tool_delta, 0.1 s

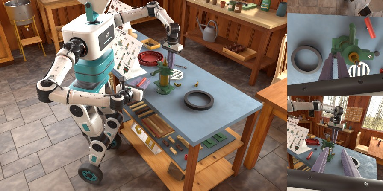R -5 700 1087, 46 14 88, 89 0 -46, 40. L 168 812 1433, -1 100 0, -70 -1 72, 12. Base. Camera 1037, -1 59 81, 100 1 0

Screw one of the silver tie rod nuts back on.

R500500500500500500500 L502499499500501557488 B500500500
